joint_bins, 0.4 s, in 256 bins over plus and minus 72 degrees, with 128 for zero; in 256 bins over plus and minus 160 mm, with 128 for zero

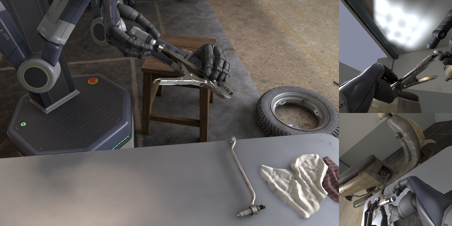R joints -23 36 -31 107 -42 -109 133, 509 -9 773, 84 34 -43, 26 -94 -24, 30, tips 15 24 124, 24 69 126, 6 70 126, -10 40 66, -22 39 60. L joints -32 26 43 62 123 -53 -95, 633 38 709, 61 -79 2, -40 -32 -86, 9, tips 15 -35 124, 21 -58 125, 4 -60 125, -13 -60 122, -28 -58 109. Torso joints 280. Camera 896 -406 1103, -46 54 -71, 77 64 -1

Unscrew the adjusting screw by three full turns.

96 139 179 123 130 119 145 81 128 128 128 128 128 128 128 128 128 128 128 128 128 128 128 128 128 128 128 128 128 128 0 128 129 128 128 127 128 128 128 128 128 128 128 128 128 128 128
